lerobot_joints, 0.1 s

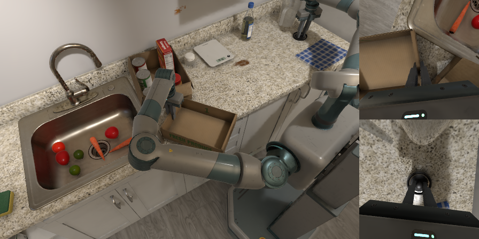R joints -36 116 20 65 117 -82 16, 533 -731 168, 0 0 -100, -50 -86 0, 22. L joints 117 48 -107 105 -72 89 -11, 578 279 195, 0 0 -100, 91 42 0, 9. Torso joints 566. Base. Camera -27 635 1113, 49 -33 -81, -64 -77 -8
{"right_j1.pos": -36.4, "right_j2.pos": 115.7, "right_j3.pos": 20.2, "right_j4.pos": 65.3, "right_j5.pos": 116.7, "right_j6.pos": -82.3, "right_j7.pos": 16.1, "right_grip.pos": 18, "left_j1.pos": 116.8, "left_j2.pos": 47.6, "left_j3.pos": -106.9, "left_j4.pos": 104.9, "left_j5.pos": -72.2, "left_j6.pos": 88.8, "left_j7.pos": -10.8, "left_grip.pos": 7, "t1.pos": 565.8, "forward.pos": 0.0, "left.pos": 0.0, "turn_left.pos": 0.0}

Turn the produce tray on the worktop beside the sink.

{"right_j1.pos": -36.6, "right_j2.pos": 115.7, "right_j3.pos": 20.3, "right_j4.pos": 65.1, "right_j5.pos": 116.9, "right_j6.pos": -82.3, "right_j7.pos": 15.9, "right_grip.pos": 0, "left_j1.pos": 118.2, "left_j2.pos": 49.8, "left_j3.pos": -107.5, "left_j4.pos": 107.9, "left_j5.pos": -71.7, "left_j6.pos": 88.8, "left_j7.pos": -1.0, "left_grip.pos": 5, "t1.pos": 565.8, "forward.pos": -0.1, "left.pos": 0.2, "turn_left.pos": 0.0}
